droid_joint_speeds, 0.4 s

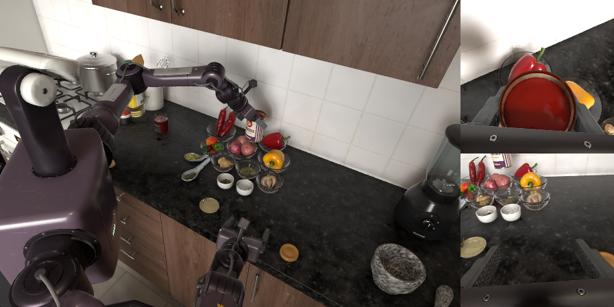R joints 93 61 -114 128 -2 -12 -98, 487 -9 110, 52 77 -37, 83 -56 0, 97. L joints 118 69 -109 91 -58 -14 -60, 652 435 185, 69 14 -71, 19 -98 0, 72. Torso joints 713. Camera 267 -521 792, 22 76 -61, 97 -23 6

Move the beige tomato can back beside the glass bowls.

[0.00, 0.00, 0.00, 0.00, -0.01, 0.00, 0.00, 0.12, -0.02, -0.19, -0.16, -0.73, 0.08, 0.04, 0.00, 0.44, -0.002]
